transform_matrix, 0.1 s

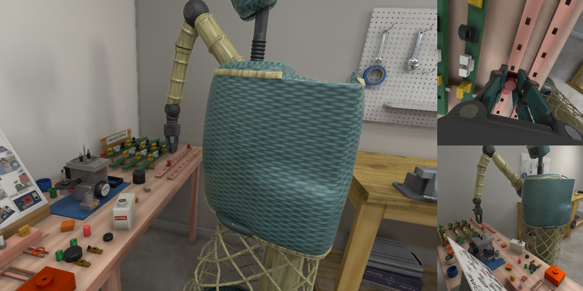R 578 -322 95, 1 0 -100, -98 -21 0, 20. Base. Camera -151 749 529, 36 -88 -29, -91 -40 7
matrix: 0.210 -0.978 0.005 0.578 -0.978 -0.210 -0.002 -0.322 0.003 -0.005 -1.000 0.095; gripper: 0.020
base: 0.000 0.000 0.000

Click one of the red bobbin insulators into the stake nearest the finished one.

matrix: 0.211 -0.977 0.001 0.607 -0.977 -0.211 -0.004 -0.296 0.005 0.000 -1.000 0.119; gripper: 0.000
